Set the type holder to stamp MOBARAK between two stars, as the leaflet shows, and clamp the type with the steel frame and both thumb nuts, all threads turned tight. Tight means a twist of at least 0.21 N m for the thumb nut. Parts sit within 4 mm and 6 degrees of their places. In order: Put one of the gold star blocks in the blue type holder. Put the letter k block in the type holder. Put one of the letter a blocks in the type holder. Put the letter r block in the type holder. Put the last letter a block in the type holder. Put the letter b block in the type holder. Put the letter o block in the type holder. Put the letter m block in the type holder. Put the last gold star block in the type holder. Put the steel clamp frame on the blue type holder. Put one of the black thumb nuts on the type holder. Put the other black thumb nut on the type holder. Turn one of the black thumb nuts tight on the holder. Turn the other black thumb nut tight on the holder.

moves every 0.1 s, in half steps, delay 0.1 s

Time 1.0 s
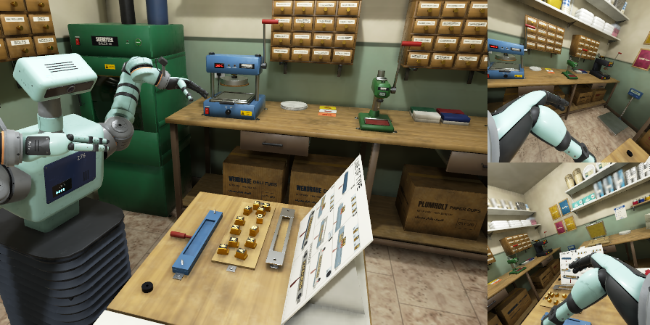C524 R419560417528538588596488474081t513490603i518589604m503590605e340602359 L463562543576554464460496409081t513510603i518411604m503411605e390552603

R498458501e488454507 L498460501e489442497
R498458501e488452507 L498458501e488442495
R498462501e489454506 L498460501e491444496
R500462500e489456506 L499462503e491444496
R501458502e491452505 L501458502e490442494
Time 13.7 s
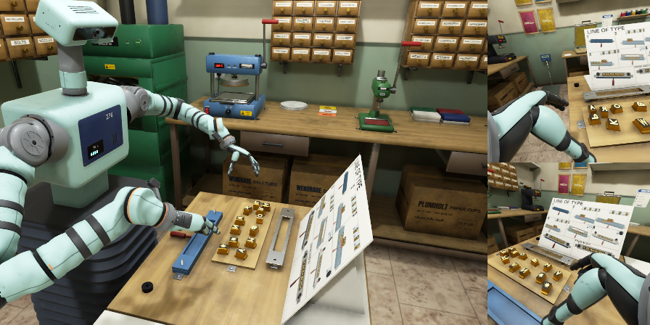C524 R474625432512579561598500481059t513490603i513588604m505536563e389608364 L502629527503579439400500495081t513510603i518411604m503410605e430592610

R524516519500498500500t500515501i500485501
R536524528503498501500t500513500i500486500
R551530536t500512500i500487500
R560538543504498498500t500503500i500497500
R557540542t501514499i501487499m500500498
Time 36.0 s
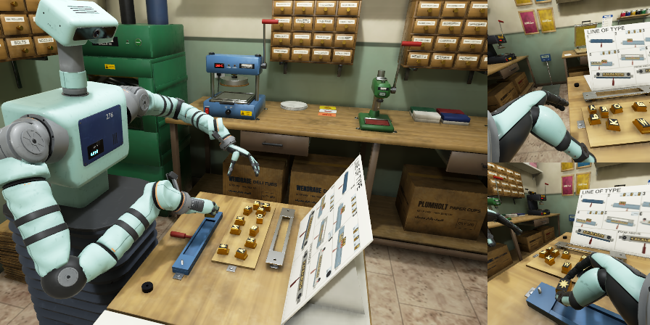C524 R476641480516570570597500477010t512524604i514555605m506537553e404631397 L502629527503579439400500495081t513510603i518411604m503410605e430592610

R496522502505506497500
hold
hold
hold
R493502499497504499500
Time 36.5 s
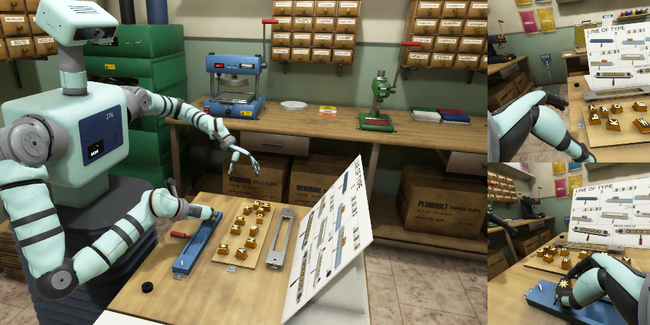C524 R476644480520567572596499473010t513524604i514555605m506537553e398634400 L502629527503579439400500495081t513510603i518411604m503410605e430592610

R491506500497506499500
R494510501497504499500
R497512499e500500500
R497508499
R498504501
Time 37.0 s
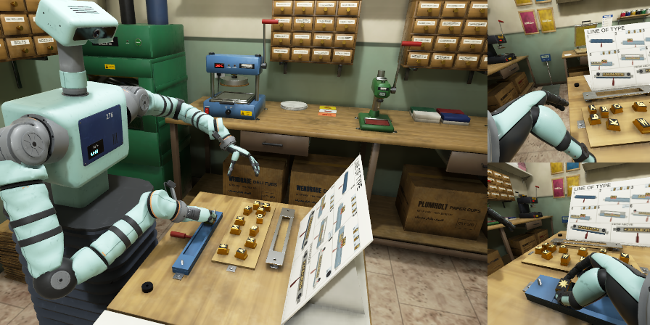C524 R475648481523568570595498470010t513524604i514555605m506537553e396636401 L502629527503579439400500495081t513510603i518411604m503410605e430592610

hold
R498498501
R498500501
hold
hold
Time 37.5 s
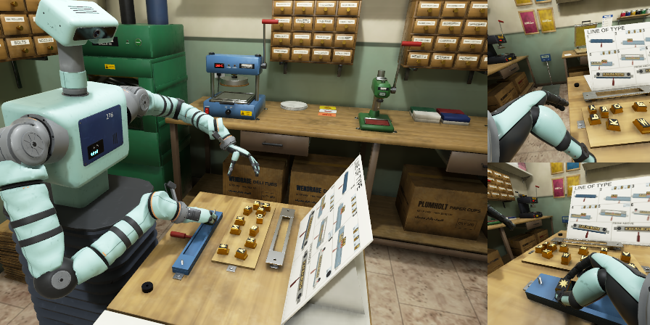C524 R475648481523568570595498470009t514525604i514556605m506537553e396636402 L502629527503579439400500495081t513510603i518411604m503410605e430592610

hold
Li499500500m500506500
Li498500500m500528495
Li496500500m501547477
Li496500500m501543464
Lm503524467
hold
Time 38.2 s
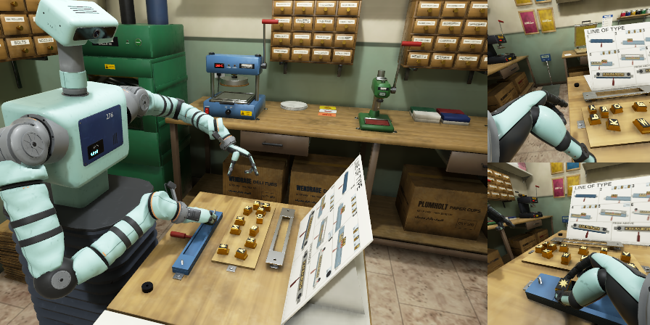C524 R475648481523568570596499470009t514525604i514556605m506537553e396636402 L502629527503579439400500495064t513510603i514411604m504456584e430592610

Lm500502492
Lm500500495
Rt502512497i501488496 L498496496500502500500t500498501i500503501
Rt500504499i500496499 L501498493503512501500t500492501i500509501
Rt500499500i500501500 L502500487506524499500t500488501i500512501
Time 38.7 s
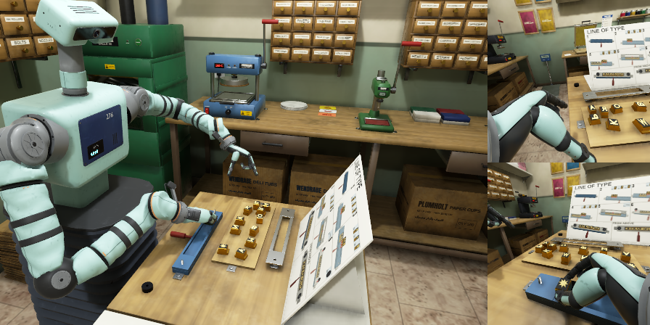C524 R475648481523568570596498470010t514524604i514556605m506537553e396636402 L502629527503579439400500495060t513510603i513413605m505463563e430592610

Rt500499500i500501500 L505504477511542499500t500488501i500510500
R499496498t500498500i500501500 L508506468512558498500e558466482
R499494498t500497500i501502500 L513504466514568497500t500495499i500506499e562492468
R497490499t500493500i501505500m500500501 L513504461515574494500t500497498i500510499
R497478499t499493500i499505500m500499505 L509504459515576490500t500493499i500511500
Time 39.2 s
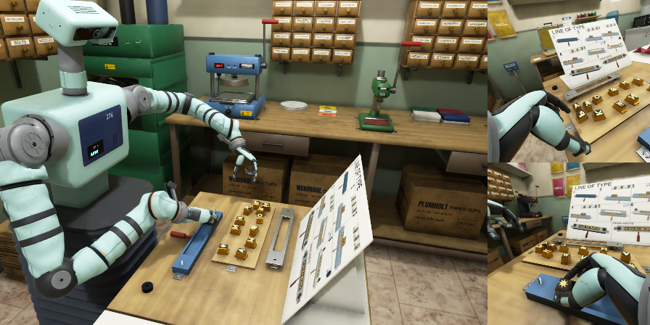C524 R475648481523568569595499470014t514522604i514558605m506537553e396636402 L504632521479585451408500538038t513496605i513428606m505463563e442586606

R498466496m500499506 L507504458514578488500t500490500i500505500
R496458489m500499506 L507506458511578487500t500489500i500504500
R495456473500502500500m500500504 L507506458508576486500t500497500i500506499
R491466446498506501500m500500503e496486463 L507506458507576483500t501486497i502519495m500500498
R488480420496508502500 L506506456506576481500t500498500i500501500m501500500
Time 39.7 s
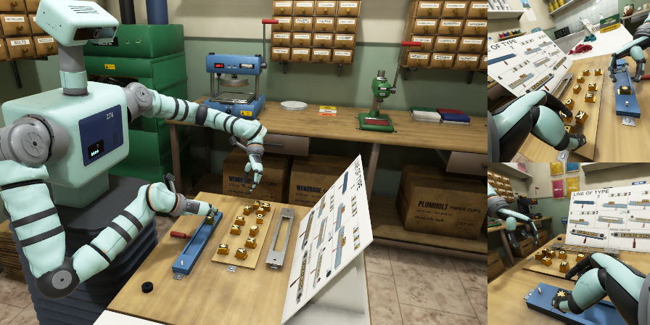C524 R475640479523568569595499470022t513515604i513563605m506536560e397635400 L506635511465592483457500590021t513485605i513439605m505463563e460594589

R485484397495510503500 L504506457504574482500t500490498i500506499m500500499
R484484383493512504500 L503506460502574483500t499503501i498491502m500500501
R484486379493512504500e455454417 L503508464499570482500i499494501
R484486379495512503500e451442415 L503506469496564484500
R484486379495512503500 L501504477497548490500
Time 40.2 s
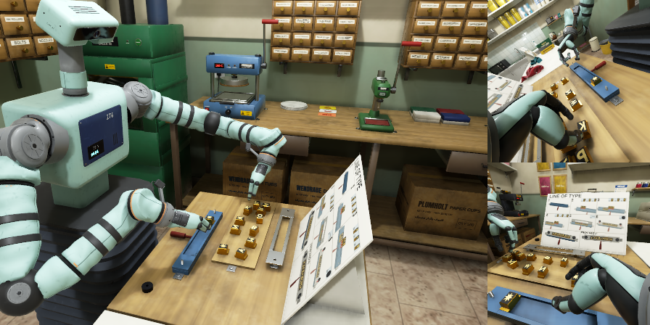C524 R471636450528572563592500460022t513515604i513563605m506536562e387627381 L509638501477597506526500597014t513480604i513442605m505463562e472595567

R484486379493512504500 L500502484498532492500
R484484379493512504500 L499498494500516496500
R484484383493512504500
R487486398495512503500
R490488414495510503500 L498498501
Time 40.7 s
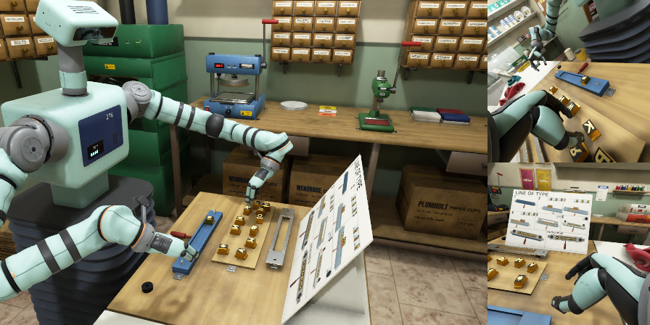C524 R468632416532577556587500450022t513515604i513563605m506536562e371607362 L510639497485598509551500586018t512482605i513440605m505463562e475594558

R493492438496506502500 L498498501
R494494460496504502500e485466485
R495496482e496482493
R498496496499502498500e499496498
Re503502501
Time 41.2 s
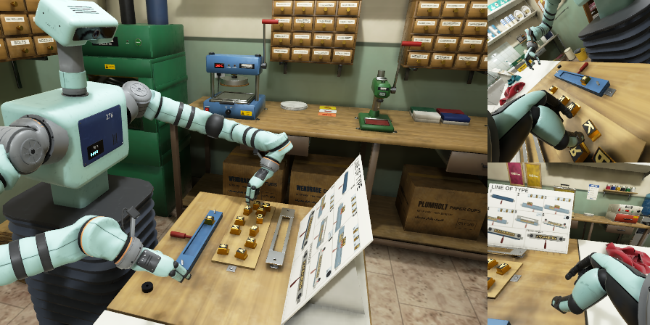C524 R466631401533579552584501446022t513515604i513563605m506536562e365596357 L510639497485598509551500586018t512482605i513440605m505463562e475594558

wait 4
R499496503
hold
R497498504
hold
hold
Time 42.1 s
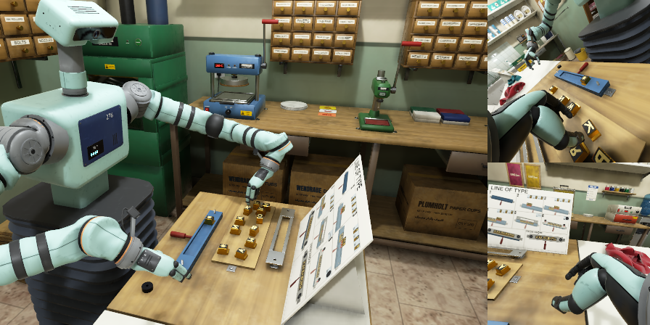C524 R466631401534578552584500445022t513515604i513563605m506536562e365596357 L510639497485598509551500586018t512482605i513440605m505463562e475594558

L490510507499500498500
L482524512
L483528511
L490528507
L493526504
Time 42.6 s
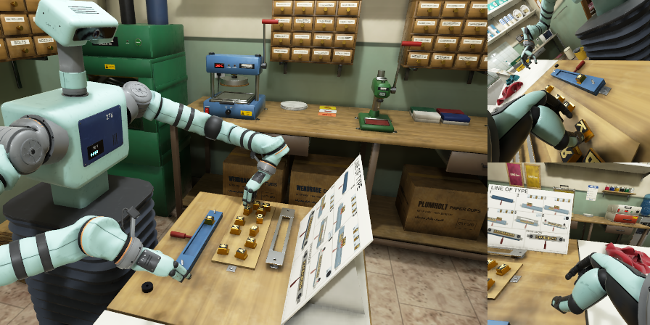C524 R466631401534578552584500445022t513515604i513563605m506536562e365596357 L507643499486599509551499586018t512482605i513440605m505463562e473597561

L496522502
L498512501
hold
hold
Lt500496500i500502500
Lt500494500i500504500
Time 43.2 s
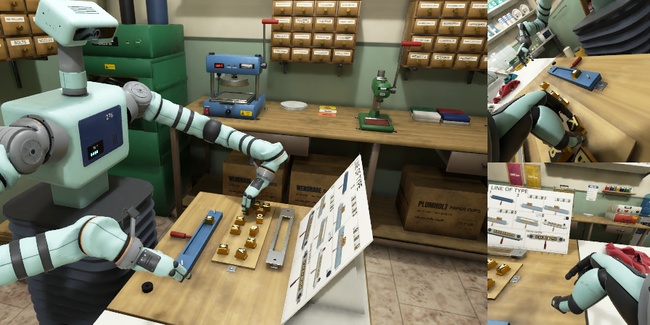C524 R466631401534578552584500445022t513515604i513563605m506536562e365596357 L507649499485599509551500586017t512482605i513440605m505463562e472600560

Li500504500
Lt500499500i500504500
Lt500501500
Lt501494499i501505499m500500499
Lt501487496i501510497m500500497
Lt502482494i502515495
L498494501t501484495m500500497
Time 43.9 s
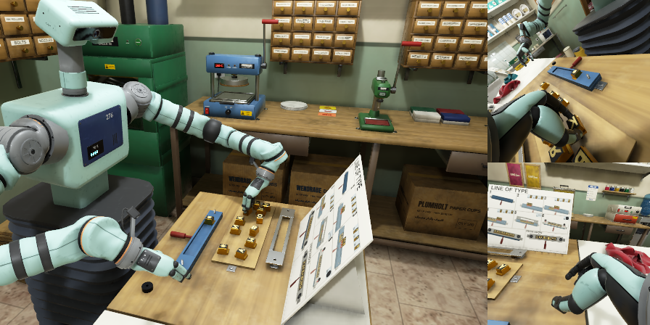C524 R466631401534578552584500445022t513515604i513563605m506536562e365596357 L507649499485599509551500586010t513477604i513444605m505463561e472600560

L498482501i502515495m500500497
R498496501 L496468502
L493456499500492500500m500500497
L488452495500482500500
L476464486498462501500
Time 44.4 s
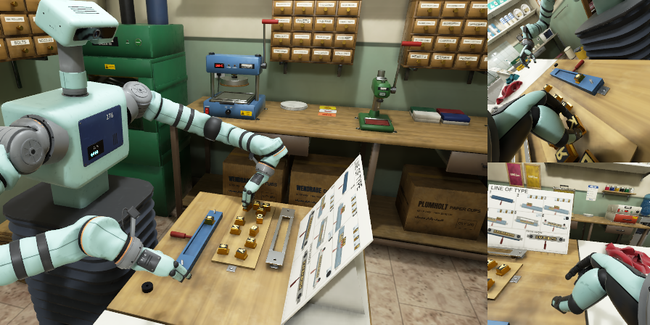C524 R466631401534578552584500445022t513515604i513563605m506536562e365596357 L506643499485599509549499587009t513476604i512444605m505463557e473598562

L463482479498442501500m500500498
L454492475500428500500
L451496472500422500500
L450496470497422499500m500499498e464520542
L450498470497422499500e468524529
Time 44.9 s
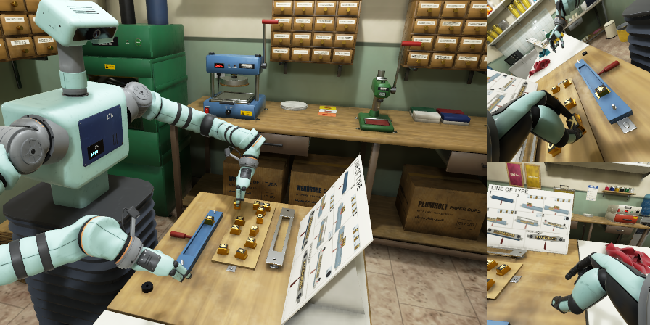C524 R466631401534578552584500445022t513515604i513563605m506536562e365596357 L497638492483599501496498600009t513476604i512445605m505463554e466599576

L450498470498422501500e475526513
L449498469498424501500e481534494
L449498469497422499500e484546475
L450496470497422499500e486556453
L452496471500428500500
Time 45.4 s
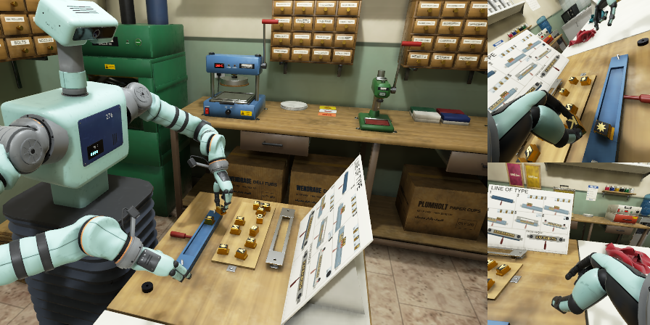C524 R466631401534578552584500445022t513515604i513563605m506536562e365596357 L483639483488599488430500571010t512476604i512445605m505462552e459608577

L459498475500436500500
L470506482499454498500
L482512492501472497500
L490508499
L496502500
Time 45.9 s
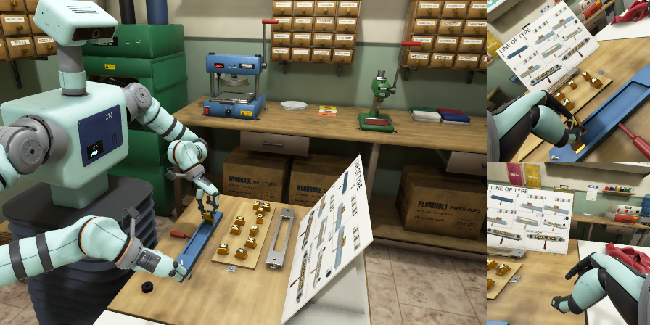C524 R466631401534578552584500445022t513515604i513563605m506536562e365596357 L474640477496598482404501528010t512476604i512445605m505462552e455621563

hold
hold
hold
L499496503500498500500
L499498503
L498500501
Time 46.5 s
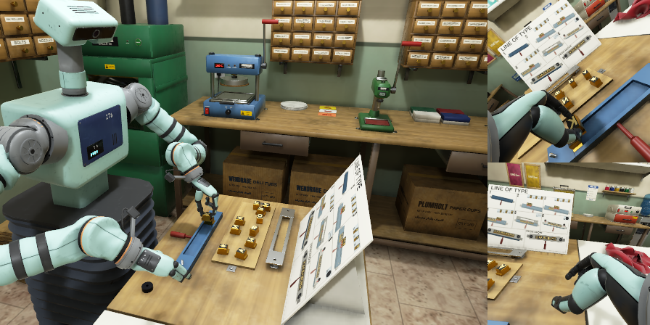C524 R466631401534578552584500445022t513515604i513563605m506536562e365596357 L474641477496598483403501526010t512476604i512445605m505462552e455622562

L498506501
L498512501
L496514502
L497514504
L499514503
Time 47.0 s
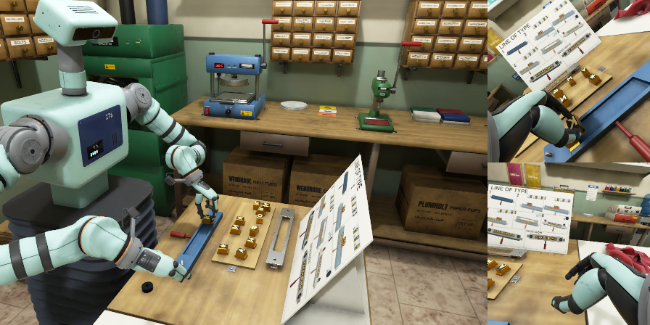C524 R466631401534578552584500445022t513515604i513563605m506536562e365596357 L474644477496598483403501526010t512476604i512445605m505462552e454622562

L499512503500498500500
L499508503
L499504503
L500502504
L498500505
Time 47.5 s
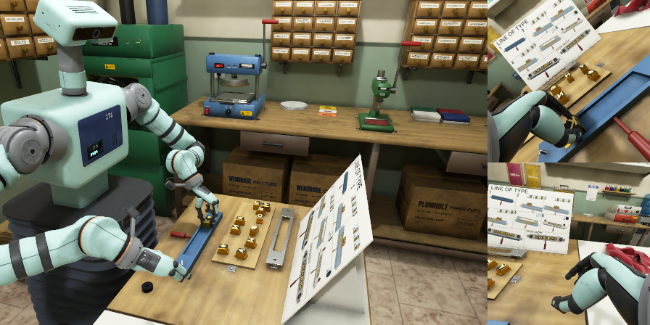C524 R466631401534578552584500445022t513515604i513563605m506536562e365596357 L474647477496598483403501525010t512476604i513445605m505462552e453623563

hold
L499500503
hold
hold
R508498514496498502500 Lt501488497i502511497
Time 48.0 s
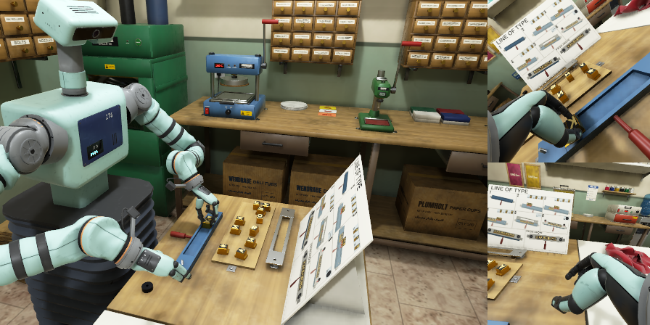C524 R466631401534578552584500445022t513515604i513563605m506536562e365596357 L474648477496598483403501525010t512476604i513445605m505462552e452623564

R521502525492498507500 Lt500496499i501504499
R536506542487498509500 Lt500501500i500499500
R549508560482496510500 L499496503t500501500i500499500
R562508576477494512500 L499494503t500502500i500499500
R572510586472492515500 L499490503t500502500i500498500
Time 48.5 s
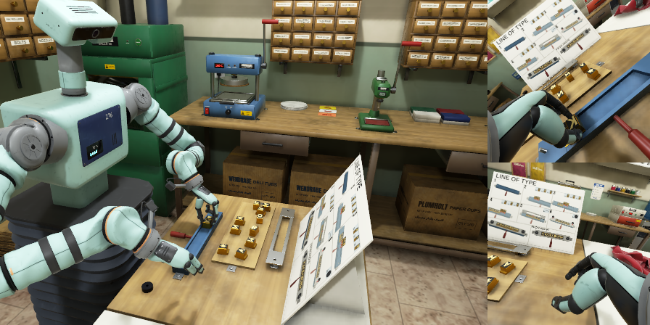C524 R474633409528585545585500447022t513515604i513563605m506536562e380603360 L474648477496599483403501525012t512477604i513443605m505462552e452623564

R576512593472492515500 L498478501t500507500i500494500m500500502
R575512591472492515500 L499466503m500501505
R565510581474494514500 L504458516496498502500e512486509
R552508567479496511500 L513456532492496502500m500500505
R537506548485496506500 L528466560486490503500m500500505
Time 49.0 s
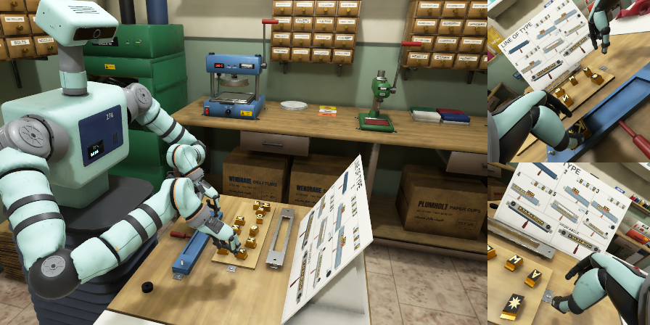C524 R493638432512597523588500453022t513515604i513563605m506536562e416610380 L475641479496598482403500525021t512484604i513437605m505463557e454622564

R523502531490496503500 L541476587478486505500
R510500515 L548480606472484504500m500500503
L553482614470482503500
L557482617470480503500
L555482614471480502500
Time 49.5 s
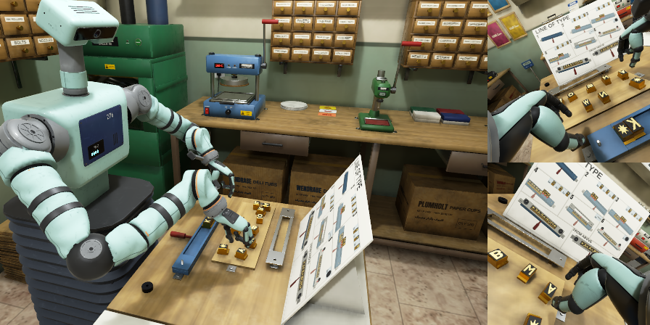C524 R500639440508598516590500456022t513515604i513563605m506536562e425610388 L487635502496592461401500512022t512485604i513436605m505463562e444610592

L551484602473482501500
L543486588477484499500
L530490563483488498500
L518494541490492499500
L508496519496496500500
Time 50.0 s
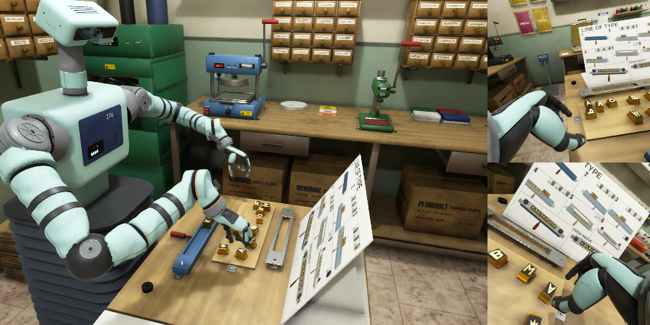C524 R500639440508598516590500456022t513515604i513563605m506536562e425610388 L500631527502580441400500497022t512485604i513436605m505463562e428596610

hold
hold
L497496499
hold
hold
R496496497 L496498497
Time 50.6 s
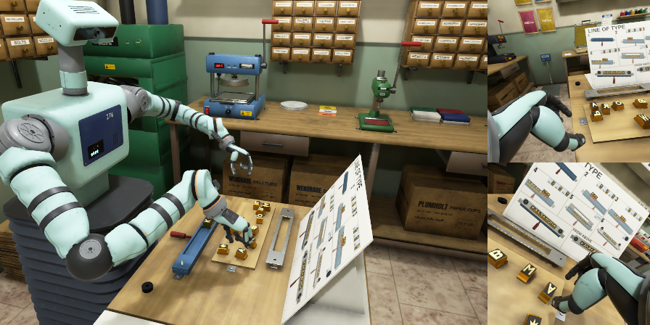C524 R500639439508598516590500455022t513515604i513563605m506536562e425610388 L501630530503579439400500495022t512485604i513436605m505463562e426594611

hold
hold
R496498497
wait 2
R504510507
R508524514500502500500
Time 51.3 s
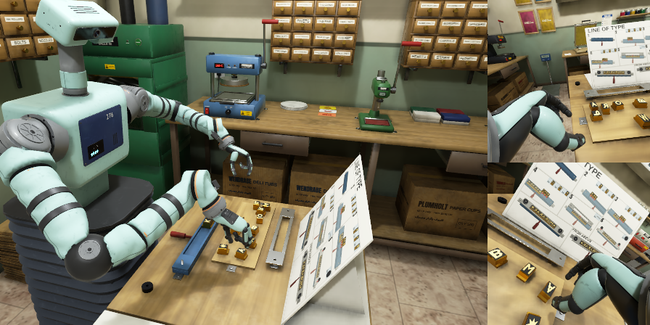C524 R499639439508598516590500455022t513515604i513563605m506536562e425610388 L501630530503579439400500495022t512485604i513436605m505463562e426594611

R507528512
R503526505
R499524503
R497522499500500500500
R497512499
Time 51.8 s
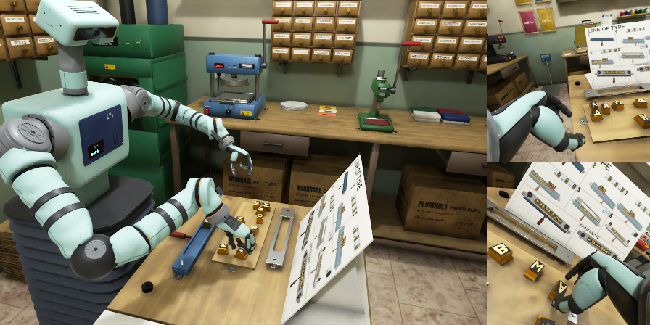C524 R501647442508598516589500455022t513515604i513563605m506536562e425612391 L501630530503579439400500495022t512485604i513436605m505463562e426594611

R497502499
hold
hold
Rt500503500i500497500
Rt500505500i500495500
Ri500495500
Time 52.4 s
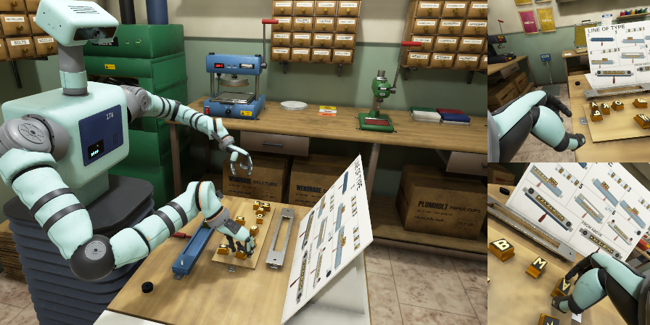C524 R501649442508598515589500455020t513516604i513562605m506536562e425613392 L501630530503579439400500495022t512485604i513436605m505463562e426594611

Rt500504500i500495500
Rt500504500i500495500
Rt500504500i500495500
Rt499504500i500495500
Rt500503499i501496499
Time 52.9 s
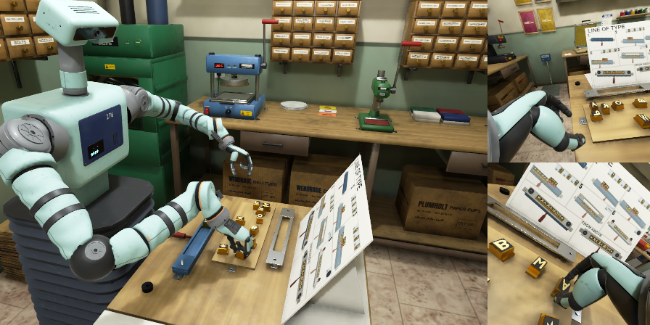C524 R501649442508598515589500455012t513521605i513555606m506536562e425613392 L501630530503579439400500495022t512485604i513436605m505463562e426594611

Rt501509498i502490497m500500498
Rt501515495i502485494m500500497
R497494499t501516495i502485494
R497482499t501517495i502484495m500500497
R497466499500498500500e511484494
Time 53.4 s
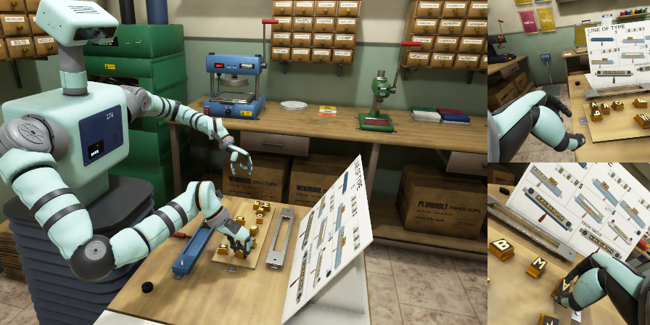C524 R501648442508599515589500455010t513522604i513553605m506536559e425613392 L501630530503579439400500495022t512485604i513436605m505463562e426594611

R496454500500492500500m500500497
R493452504500482500500t502516495
R488466511500460500500
R482482517500440500500m500500497
R477490521500428500500
